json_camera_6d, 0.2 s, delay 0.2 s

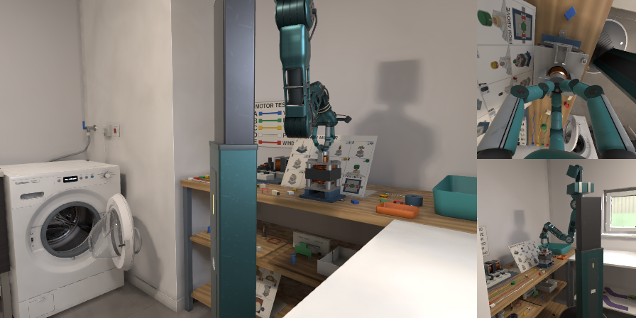R 365 -50 1268, -2 99 14, -87 6 -48, 12, tips 0 -13 152, 13 8 152, -12 7 152. Base. Camera 296, 0 -99 -10
{"arm": {"position": [0.365, -0.050, 1.268], "rotation": [0.486, 0.134, -0.864, -0.874, 0.057, -0.483], "gripper": 0.012, "thumb": [0.000, -0.013, 0.152], "index": [0.013, 0.008, 0.152], "middle": [-0.012, 0.007, 0.152]}, "base": [0.000, 0.000, 0.000]}

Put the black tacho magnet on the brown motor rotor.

{"arm": {"position": [0.365, -0.052, 1.268], "rotation": [0.486, 0.135, -0.864, -0.874, 0.058, -0.483], "gripper": 0.017, "thumb": [0.000, -0.016, 0.152], "index": [0.016, 0.009, 0.152], "middle": [-0.015, 0.008, 0.153]}, "base": [0.000, 0.000, 0.001]}
